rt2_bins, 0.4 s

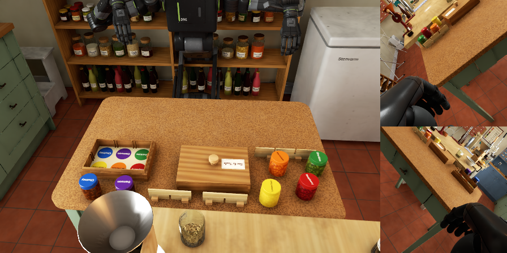R 420 -270 998, 13 5 -99, 92 38 14, 60, tips 14 9 124, 21 84 125, 4 84 125, -13 85 122, -28 87 109. L 489 449 987, 3 0 -100, -100 0 -3, 25, tips 15 -27 124, 21 -67 126, 4 -67 125, -12 -67 122, -27 -69 109. Base. Camera 1708 183 1590, -75 -10 -66, -10 99 -3

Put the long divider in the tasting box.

0 128 128 128 128 128 128 95 128 128 128 128 128 128 128 128 128 128 128 128 128 128 128 128 128 128 128 128 128 8 128 159 127 130 97 127 130 100 128 130 152 92 133 152 105 128 128 128
